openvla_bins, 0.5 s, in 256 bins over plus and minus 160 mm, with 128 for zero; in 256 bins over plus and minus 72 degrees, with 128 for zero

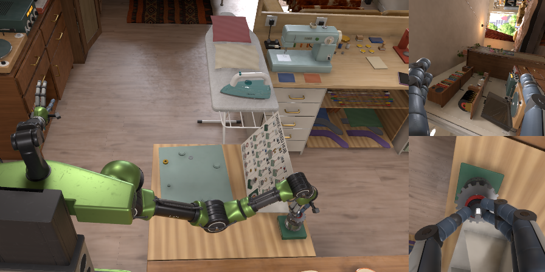R 403 320 1560, -7 70 72, -91 26 -34, 15, tips 0 -17 145, 12 14 147, -12 16 148. L -699 -191 1637, 5 -90 43, -6 43 90, 126, tips 0 75 145, 12 -74 147, -12 -74 147. Base. Camera 2203, 7 -70 -71

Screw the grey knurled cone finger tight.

128 128 128 132 84 83 52 128 120 129 128 135 129 128 136 129 128 128 128 128 128 128 255 128 128 128 128 128 128 128 128 128 128 128 128
